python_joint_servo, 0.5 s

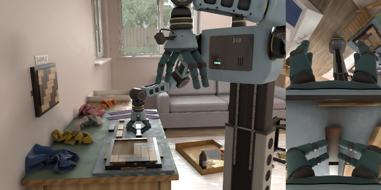R joints -38 35 22 113 40 -83 37, 255 -438 19, 0 -1 -100, 77 -64 0, 20, tips 19 -18 109, 19 18 108, -19 18 108, -19 -18 108. L joints 104 19 -87 64 -82 102 -45, 560 108 396, 0 0 -100, 0 -100 0, 112, tips 19 66 131, 19 -66 131, -19 -66 131, -19 66 131. Torso joints 817. Camera 1074 537 491, -65 -74 -20, -75 66 -2
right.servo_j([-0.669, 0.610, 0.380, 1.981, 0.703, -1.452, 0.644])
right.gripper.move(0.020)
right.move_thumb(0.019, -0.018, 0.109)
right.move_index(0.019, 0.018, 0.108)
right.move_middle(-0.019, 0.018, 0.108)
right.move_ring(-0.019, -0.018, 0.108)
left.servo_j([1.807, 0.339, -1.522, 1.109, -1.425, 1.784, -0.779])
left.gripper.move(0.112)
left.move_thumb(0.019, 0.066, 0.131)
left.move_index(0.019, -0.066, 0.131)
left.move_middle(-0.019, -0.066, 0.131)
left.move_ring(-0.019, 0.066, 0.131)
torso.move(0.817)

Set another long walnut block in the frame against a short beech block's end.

right.servo_j([-0.677, 0.641, 0.424, 2.062, 0.744, -1.530, 0.643])
right.gripper.move(0.005)
right.move_thumb(0.019, -0.011, 0.105)
right.move_index(0.019, 0.007, 0.102)
right.move_middle(-0.019, 0.007, 0.102)
right.move_ring(-0.019, -0.007, 0.101)
